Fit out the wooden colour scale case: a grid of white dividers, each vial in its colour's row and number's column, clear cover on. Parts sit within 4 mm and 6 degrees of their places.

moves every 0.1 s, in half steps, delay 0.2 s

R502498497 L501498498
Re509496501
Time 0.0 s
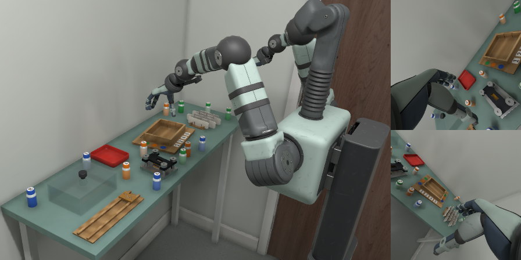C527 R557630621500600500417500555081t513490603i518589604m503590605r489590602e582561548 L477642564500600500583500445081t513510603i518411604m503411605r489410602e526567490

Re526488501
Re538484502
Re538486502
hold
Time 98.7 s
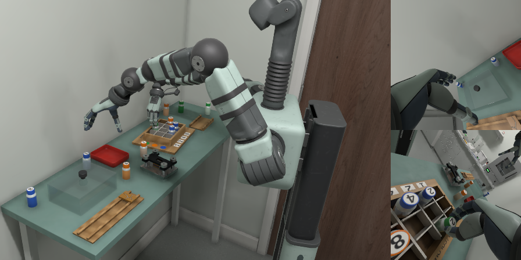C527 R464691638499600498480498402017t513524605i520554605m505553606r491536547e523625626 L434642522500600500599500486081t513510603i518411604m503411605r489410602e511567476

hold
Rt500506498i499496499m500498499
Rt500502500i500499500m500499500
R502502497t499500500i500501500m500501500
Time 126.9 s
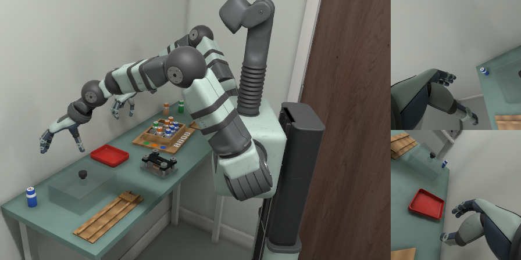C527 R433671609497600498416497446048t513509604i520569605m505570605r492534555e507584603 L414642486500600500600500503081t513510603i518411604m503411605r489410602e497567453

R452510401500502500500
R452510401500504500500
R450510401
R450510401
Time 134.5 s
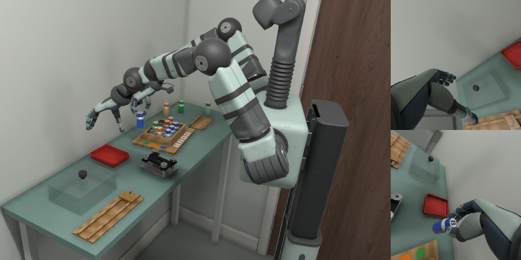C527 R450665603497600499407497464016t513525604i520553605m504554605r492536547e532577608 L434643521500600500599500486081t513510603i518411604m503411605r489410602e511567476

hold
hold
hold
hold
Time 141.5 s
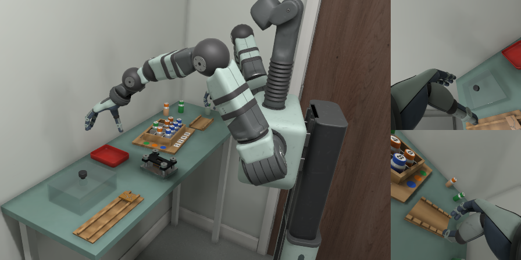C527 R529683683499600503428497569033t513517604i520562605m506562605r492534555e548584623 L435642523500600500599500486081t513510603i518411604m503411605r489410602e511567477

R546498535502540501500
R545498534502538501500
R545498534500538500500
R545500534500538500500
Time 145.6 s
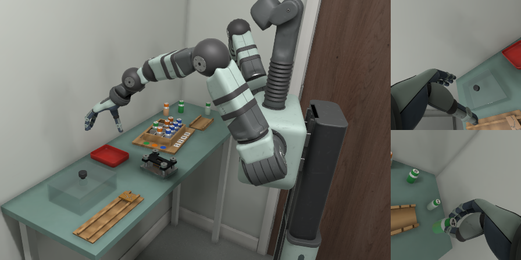C527 R536671692500600504485496599016t513524604i521553605m505554605r492534549e540577613 L435642523500600500599500486081t513510603i518411604m503411605r489410602e511567477

R412498438500488500500
R412498438499488502500
R410496440499490502500t502518494m500492497r500501499
R412496441500490500500
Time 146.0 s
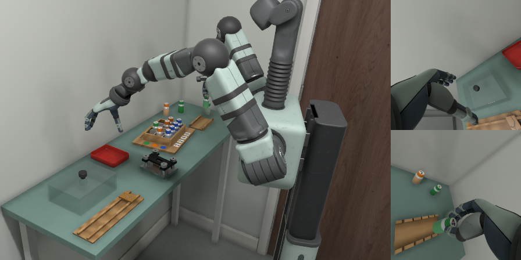C527 R516671679499600503477497597016t513524604i521553605m505554605r492535548e531575604 L435642523500600500599500486081t513510603i518411604m503411605r489410602e511567477

R412498441500488500500
R410498440499488502500
R412498441499490502500
R412496441500490500500
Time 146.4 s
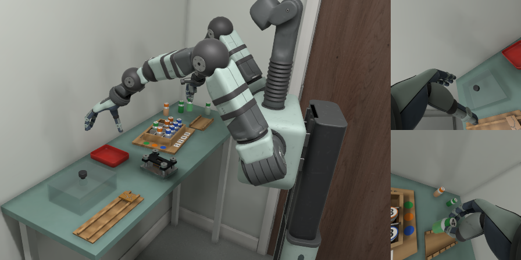C527 R499671668499600503470497595016t513524604i521553605m506554605r492536547e525574596 L435642523500600500599500486081t513510603i518411604m503411605r489410602e511567477

R414496442500490500500
R415496443500490500500
R428500452500490500500
R444502461499492502500
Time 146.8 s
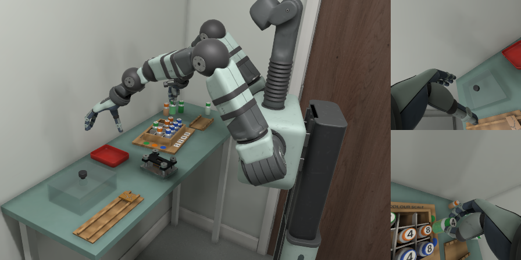C527 R478671654499600502462498592016t513524604i521553605m506554605r492536547e516576585 L435642523500600500599500486081t513510603i518411604m503411605r489410602e511567477

R465506473
R480506483500498500500
hold
R498498496
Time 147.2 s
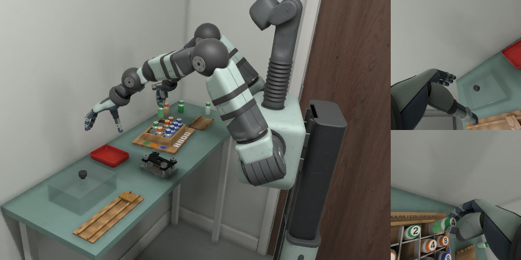C527 R469673648499600502459498591016t513524604i521553605m506554605r492536547e513578582 L435642523500600500599500486081t513510603i518411604m503411605r489410602e511567477

hold
hold
R502514494
R501532491501500498500t503518494r500501500
R501548491
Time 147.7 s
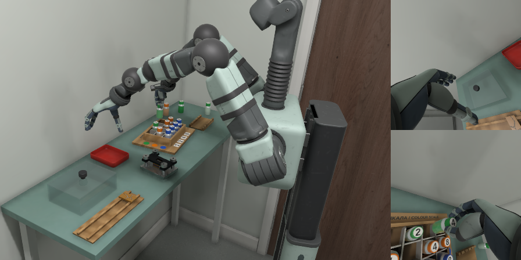C527 R468673648499600502458498591016t513524604i521553605m506554605r492536547e512579581 L435642523500600500599500486081t513510603i518411604m503411605r489410602e511567477

R501556496
R503556500
R504548498
R504534498
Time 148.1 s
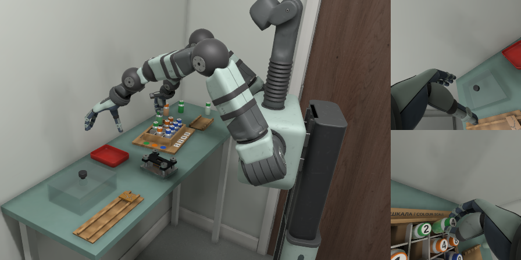C527 R468684647500600502458498591017t514524604i521553605m506554605r492537547e507586584 L435642523500600500599500486081t513510603i518411604m503411605r489410602e511567477

R502520497
hold
R501500498
hold
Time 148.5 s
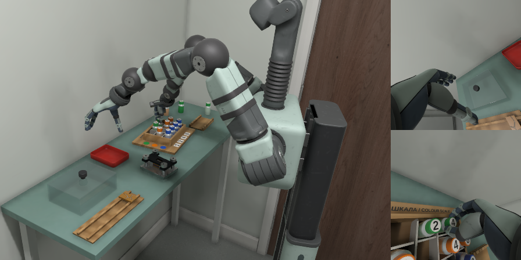C527 R468691647500600502458498591016t514524604i521553605m506554605r492537547e505590585 L435642523500600500599500486081t513510603i518411604m503411605r489410602e511567477

hold
R502502497t502514496i498493498m499494498
Rt501505499i499498499m500498499
Rt500499500i500501500m500501500
R501502498
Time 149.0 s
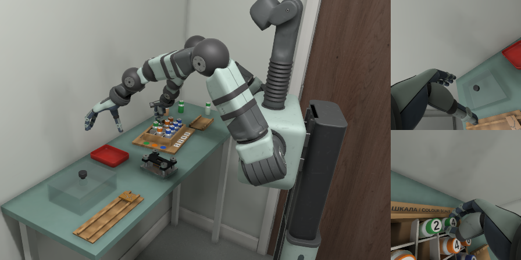C527 R468691647500600502458498591017t514524604i521553605m505554605r492537547e505590585 L435642523500600500599500486081t513510603i518411604m503411605r489410602e511567477

Rt500499500m500501500
R502498497t500499500i500501500m500501500
R502480497t500497500i500503500m500503500
R505462503t500493500i500508500m500507500r500499502
R514456532500506500500t500491500i500510500m500510500r500498505
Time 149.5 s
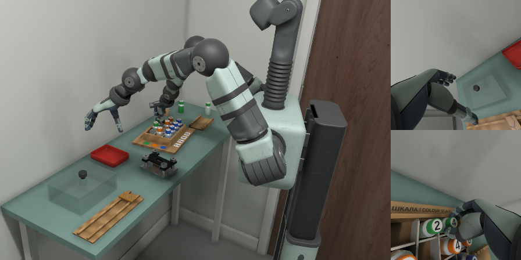C527 R468692647500600502458498591021t513522604i521555605m505556605r492537547e505590585 L435642523500600500599500486081t513510603i518411604m503411605r489410602e511567477

R525462566500514500500t500490500i499511500m500511500r500498506
R531476588502518501500i499508500r500499505
R534490595502518501500r500499504
R536498596500518500500
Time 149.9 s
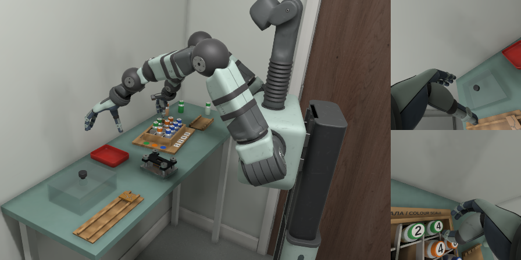C527 R470684654500600502463498593039t513513604i521565605m506565605r492535551e508586588 L435642522500600500599500486081t513510603i518411604m503411605r489410602e511567477

R535498593500518500500
R535498593502518501500
R535496593502518501500
R537498594503518500500
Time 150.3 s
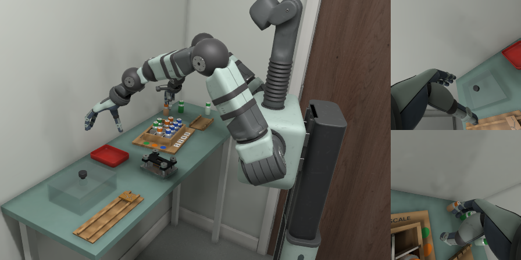C527 R477683675500600502476498597047t513510604i520569605m506569605r492534555e512591601 L435642523500600500599500486081t513510603i518411604m503411605r489410602e511567477

R535498593503518500500
R535500590502516501500
R531506585502516501500
R525514566502514501500
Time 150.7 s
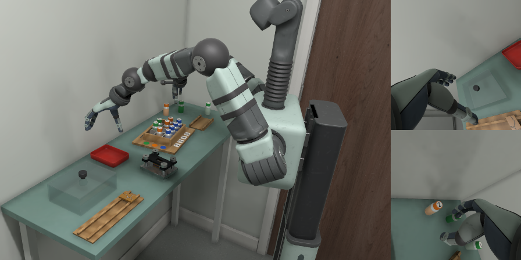C527 R484683696501600503489497599047t513510604i520569605m506569605r492534555e516600613 L435642523500600500599500486081t513510603i518411604m503411605r489410602e511567477

R518520547502510501500
R512520525502506501500
R506518509502504501500
hold
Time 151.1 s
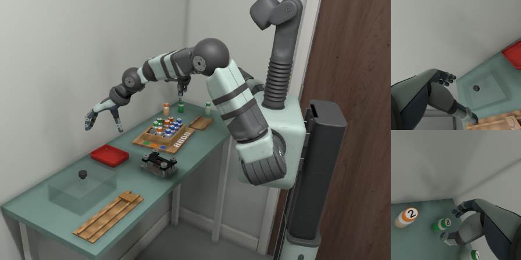C527 R489686711500600503499497600047t513510604i520569605m506569605r492534555e521614623 L435642523500600500599500486081t513510603i518411604m503411605r489410602e511567477

hold
hold
hold
R506510499t499503500i500498500m500499500
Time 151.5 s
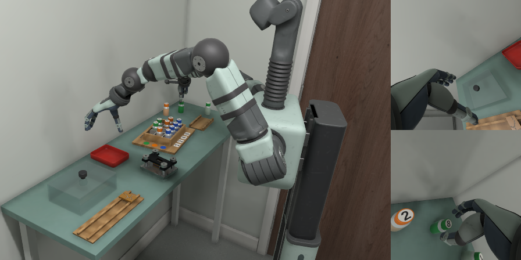C527 R490689713500600503501497600047t513510604i520569605m506569605r492534555e521617624 L435642523500600500599500486081t513510603i518411604m503411605r489410602e511567477

R507520500t499507500i500495500m500495500
R507522500t500510500i500491500m500492500
R504516498t500511500i500490500m500489500
R503508495t500511500i500489500m500489500
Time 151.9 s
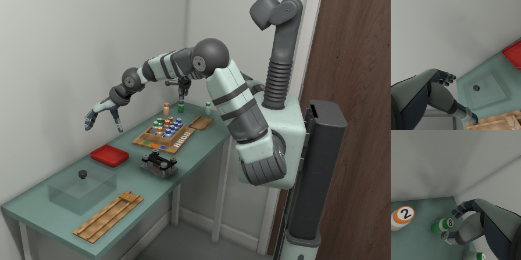C527 R490693713500600503501497600037t512515604i520565605m506565605r492534555e522620625 L435642523500600500599500486081t513510603i518411604m503411605r489410602e511567477

Rt500501500i500499500m500499500
Rt501507498i499495499m500497499r500500499
Rt500498500i500497500m500498500r500500501
Ri500495500m500496500
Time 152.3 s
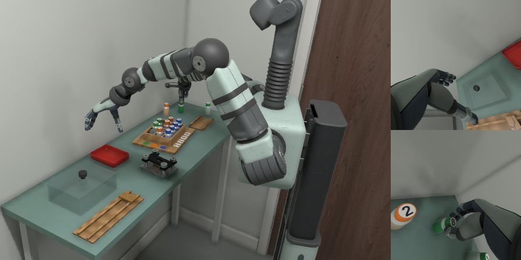C527 R491694713500600503501497600023t513522605i520558605m506558605r492534555e522621625 L435642523500600500599500486081t513510603i518411604m503411605r489410602e511567477

R502494497t499500500i501500500m500501500r500500501
R502480497t501510498i500498499m500498499r500500498
R501458496t502518495i499495498m499495498
R501432491500494500500t502518494i498491497m499492497r500500497
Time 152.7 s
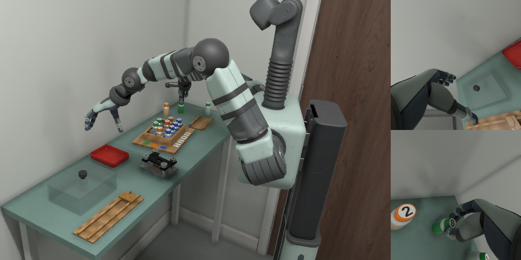C527 R491694713500600503501497600021t512522604i520555605m506556605r492534556e522621625 L435642523500600500599500486081t513510603i518411604m503411605r489410602e511567477

R499412484500490500500i498490497
R490412461500486500500t501516495i498489497m500490497r500500498
R482428439500484500500r500500498
R474454418500482500500m500491497r500500498e479426443
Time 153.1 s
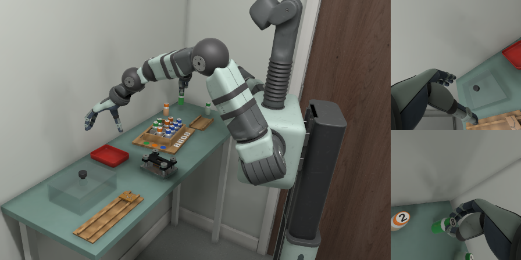C527 R490679711500600503496497600017t513526604i520555605m505555605r492534553e522610623 L435642523500600500599500486081t513510603i518411604m503411605r489410602e511567477

R471480406498480499500e474442440
R470494401498480499500t501517494r500500498
R470498401500482500500
R470498401500482500500
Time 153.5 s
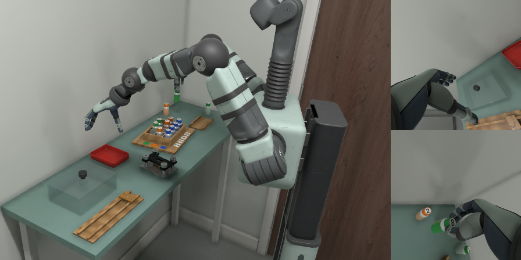C527 R484671694500600503482497598017t513525604i519554605m505554605r492534551e519593611 L435642523500600500599500486081t513510603i518411604m503411605r489410602e511567477

R468496402497482500500r500501498
R469496405497482500500
R471498409498482499500
R476502422500486500500
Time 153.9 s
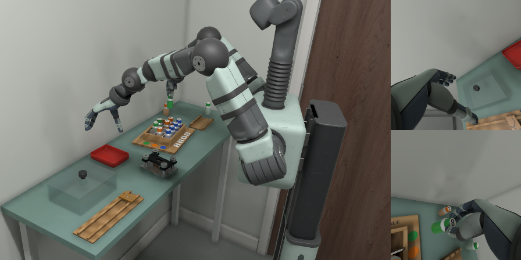C527 R477671673499600502469497595017t512525604i519554605m505554605r492534548e515584598 L435642523500600500599500486081t513510603i518411604m503411605r489410602e511567477

R480504437499488502500t501517494r500501499
R489506460
R494506477498496499500
hold
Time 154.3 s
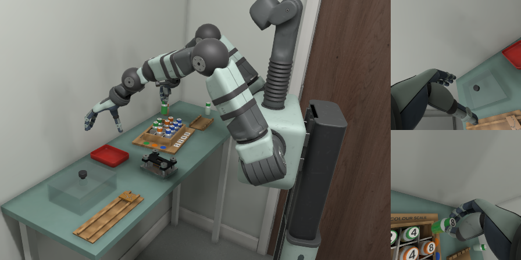C527 R472672658498600502459498591017t512525604i519554605m505554605r492535547e514580589 L435642523500600500599500486081t513510603i518411604m503411605r489410602e511567477

R501500496
hold
hold
R502512497506504499500
R502530497510508497500
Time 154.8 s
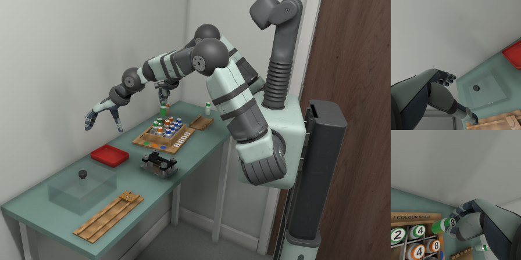C527 R471673656499600501458498591017t512525604i519554605m505554605r492536547e513580587 L435642523500600500599500486081t513510603i518411604m503411605r489410602e511567477

R501548496
R500554497503502500500
R503554500
R503546500
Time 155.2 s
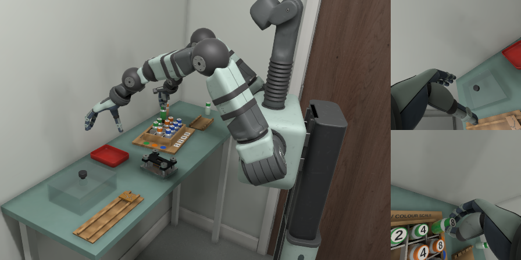C527 R471679656501600505461495592017t512525604i519554605m505554605r492536547e509584586 L435642523500600500599500486081t513510603i518411604m503411605r489410602e511567477

R504532498
R502518497502500501500
hold
hold
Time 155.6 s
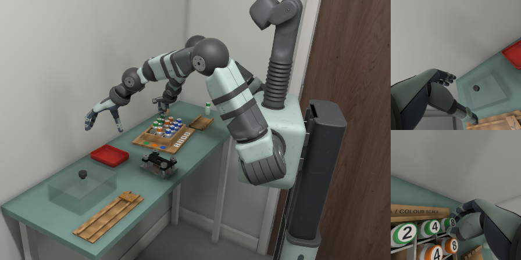C527 R471690656501600506462495592017t512525604i519554605m505554605r492536547e505591589 L435642523500600500599500486081t513510603i518411604m503411605r489410602e511567477

hold
hold
R502502497t500509498i500495499m500496499
Rt501500500i500500501m500499500
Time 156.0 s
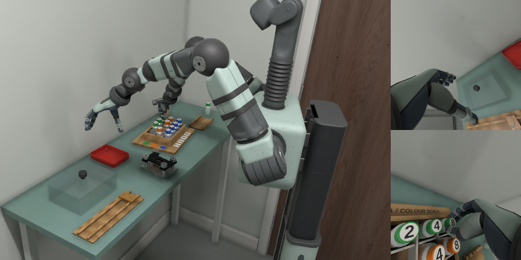C527 R471690656500600506462494592016t512525604i519554605m505554605r492536547e505592589 L435642523500600500599500486081t513510603i518411604m503411605r489410602e511567477

Rt500499500i500501500m500501500
hold
R501502498t500499500i500501499m500501500
R501498498i500501500m500501500
R502480497t500495500i499505500m500505500e500494490
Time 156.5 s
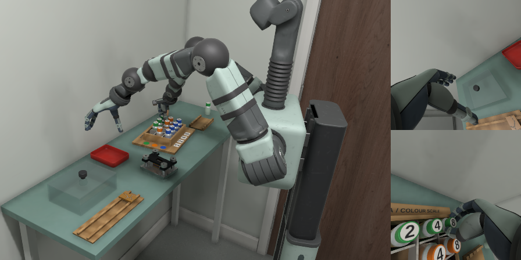C527 R471691656500600506462495592020t512523604i520556605m505556605r492536547e505592589 L435642523500600500599500486081t513510603i518411604m503411605r489410602e511567477

R502462504t500493500i500506500m500507500r500499504
R504458532502496504500t501494500m500505500
R506464565501490508500t501497500m501502500r500499505
R505480587502488511500r500499505
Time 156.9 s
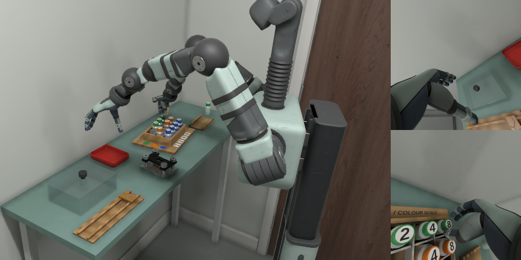C527 R471685659499600507461494592032t512517604i520561605m505562605r492535550e507589589 L435642522500600500599500486081t513510603i518411604m503411605r489410602e511567477

R506492597504488512500
R507498598505486513500r500500503
R505498594505486513500
R504500588505488511500
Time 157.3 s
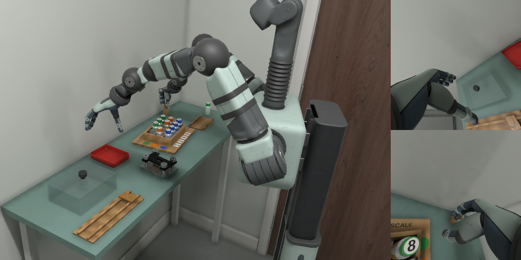C527 R471683677492599508454489588033t513516604i520562605m506562605r492534554e511591601 L435642523500600500599500486081t513510603i518411604m503411605r489410602e511567477

R506506582505490511500
R506516565505490511500
R504524547504492508500
R503522524503496507500
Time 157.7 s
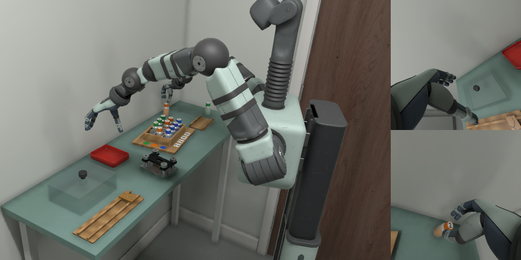C527 R472685697482598510447482583034t513516604i520562605m506562605r492534555e520604619 L435642523500600500599500486081t513510603i518411604m503411605r489410602e511567477

R503516507
R501506498
hold
R502498497
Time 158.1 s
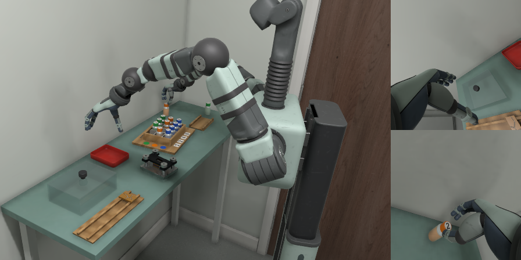C527 R472689701479597510446480582034t513516604i520562605m506562605r492534555e522610622 L435642523500600500599500486081t513510603i518411604m503411605r489410602e511567477

hold
hold
hold
R504508498
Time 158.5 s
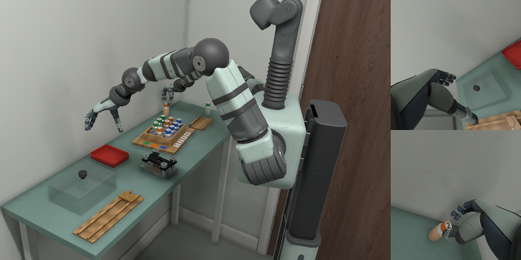C527 R472689701479597511446479582034t513516604i520562605m506562605r492534555e522610623 L435642523500600500599500486081t513510603i518411604m503411605r489410602e511567477

R504520501501498498500
R506524502
R504518498
R502508497
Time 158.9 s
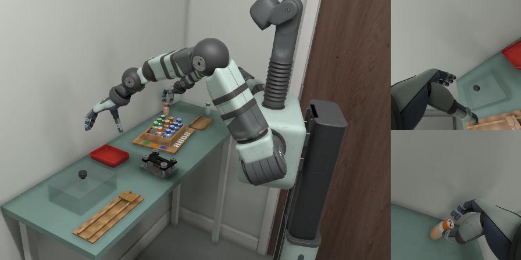C527 R472692701480597511445480581034t513516604i520562605m506562605r492534555e522612623 L435642523500600500599500486081t513510603i518411604m503411605r489410602e511567477

R502500497
hold
hold
Rt500501500i500499500m500498500
Rt500505500i500495500m500495500
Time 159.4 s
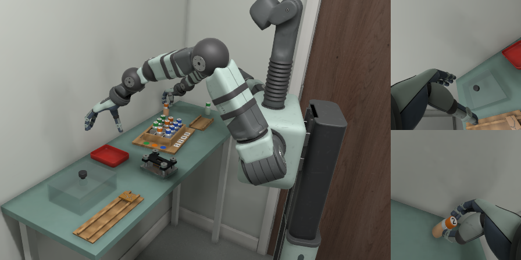C527 R472694701480597511445480581034t513516604i520562605m506562605r492534555e522614624 L435642523500600500599500486081t513510603i518411604m503411605r489410602e511567477

Rt500508500i500492500
Rt500504500i500495500m500495500
Rt500503500i500495500m500495500
Rt500503500i500496500m500495500
Rt500499500i500499500m500499500
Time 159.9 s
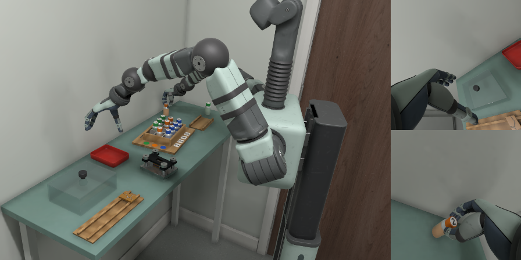C527 R472695701480597511445480581022t513522604i520556605m506557605r492534555e522614624 L435642523500600500599500486081t513510603i518411604m503411605r489410602e511567477

Rt501507498i499497499m500498499r500500499
Rt501515496i499494498m499495498r500500497
Rt502520493i499491497m499492496
R502494497t502518494
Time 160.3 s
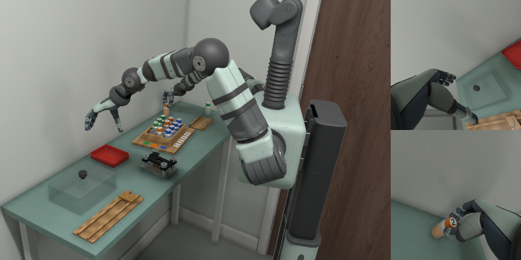C527 R472694701480597511445480581019t513523604i520554605m506554605r492534555e522614624 L435642523500600500599500486081t513510603i518411604m503411605r489410602e511567477

R502476497t502518494i499490497m500491496r500500498
R501452496m500491497r500500498
R501424491i498490497r500500498
R501406481r500500498
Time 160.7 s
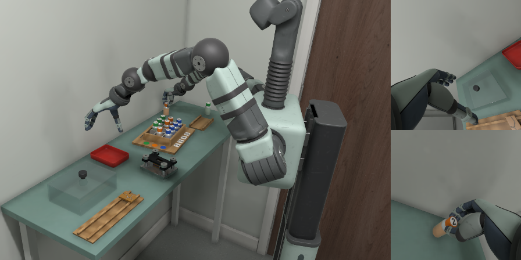C527 R472692701480597511445480581017t513525604i521554605m505554604r492534552e522611623 L435642523500600500599500486081t513510603i518411604m503411605r489410602e511567477

R502412452500504500500
R503432422500506500500r500500498e479416432
R504458400500508500500
R504482390500508500500
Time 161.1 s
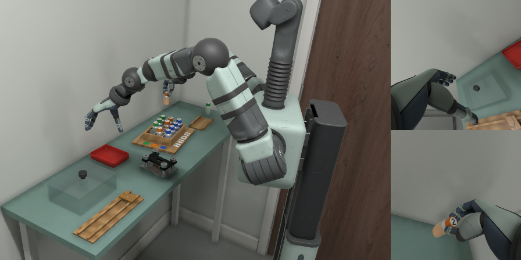C527 R472676697480597511446479582017t513524604i520554605m505554605r492534550e522598618 L435642523500600500599500486081t513510603i518411604m503411605r489410602e511567477

R504496386500508500500r500501499
R506500387501506498500
R506500387500506497500
R504498386498508499500
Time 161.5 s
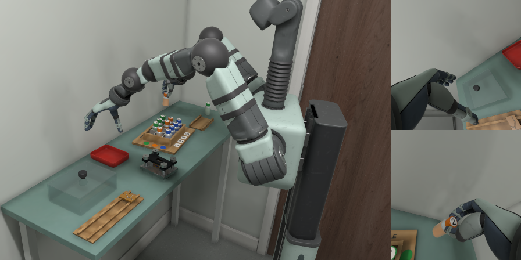C527 R473671672480597513451479585017t513524604i520554605m505554605r492535548e516581596 L435642523500600500599500486081t513510603i518411604m503411605r489410602e511567477

R503496387500508500500r499501499
R502498392500508500500
R504500407500506500500e485496416
R504504427501504498500
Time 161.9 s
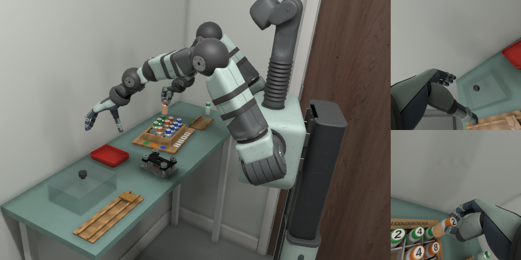C527 R474671651481597514455479587017t513524604i520554605m505554605r492535548e514577582 L435642523500600500599500486081t513510603i518411604m503411605r489410602e511567477

R503508451
R502510470498502499500
R502506487
hold
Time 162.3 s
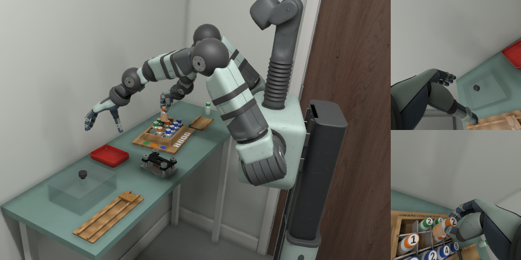C527 R474672634482597515458479588017t513524604i520554605m505554605r491536547e512576566 L435642522500600500599500486081t513510603i518411604m503411605r489410602e511567477

hold
hold
R500514500495494497500
R500532500489490495500
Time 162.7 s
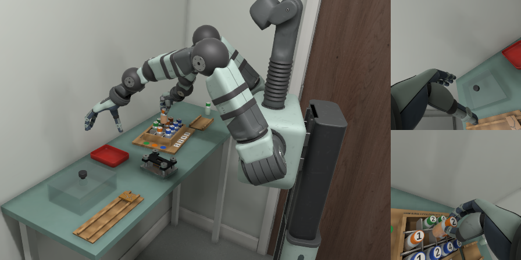C527 R474673634483597514459480589017t513524604i520554605m505554605r491536547e512576566 L435642523500600500599500486081t513510603i518411604m503411605r489410602e511567477

R500550503
R502558501
R501556498
R501546496
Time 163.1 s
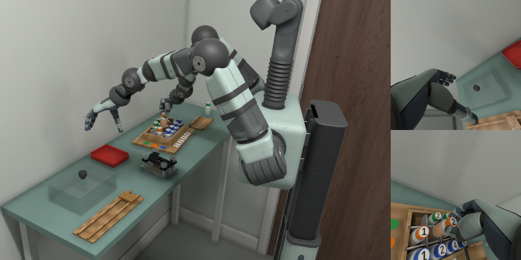C527 R474681634485598509454485588017t513524604i520554605m505554605r491536547e508581572 L435642523500600500599500486081t513510603i518411604m503411605r489410602e511567477

R502532497
R504520498
R504510498
R501502498
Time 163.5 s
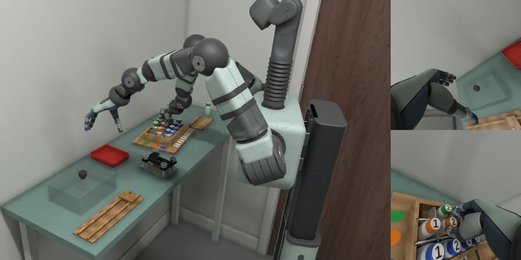C527 R474690634485598509454485588017t513524604i520554605m505554605r491536547e504587574 L435642523500600500599500486081t513510603i518411604m503411605r489410602e511567477

hold
hold
Rt500513496i499492498m500494498
R501502498t500505499i500497499m500498499
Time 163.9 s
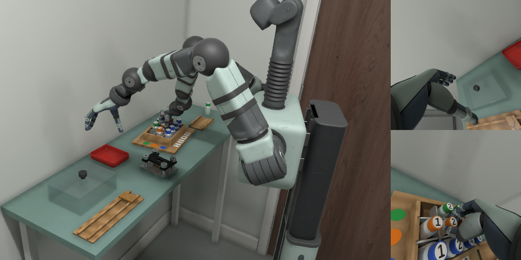C527 R474692634484598509454485588017t513524604i520554605m505554605r491536547e503588574 L435642523500600500599500486081t513510603i518411604m503411605r489410602e511567477

Rt500499500i500501500m500501500
hold
Rt500499500i500501500m500501500
R502498497i500501500
R504480498t500497500i500503500m500503500
